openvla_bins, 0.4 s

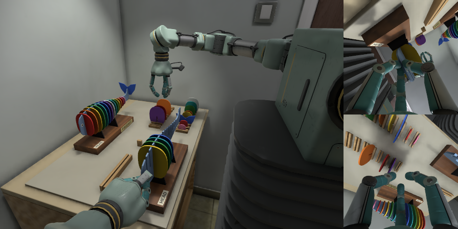R -44 -95 852, -1 90 43, -29 41 -87, 24, tips 0 -20 147, 17 10 147, -17 10 146. L -69 169 471, 28 -6 96, -95 -13 27, 0, tips 0 12 145, 5 -2 145, -5 -2 145. Base. Camera 472, 1 -90 -43

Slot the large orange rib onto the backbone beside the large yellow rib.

127 126 198 128 128 128 42 128 128 128 128 128 128 128 128 128 128 128 128 128 128 128 45 128 128 128 128 128 128 128 128 128 128 128 128
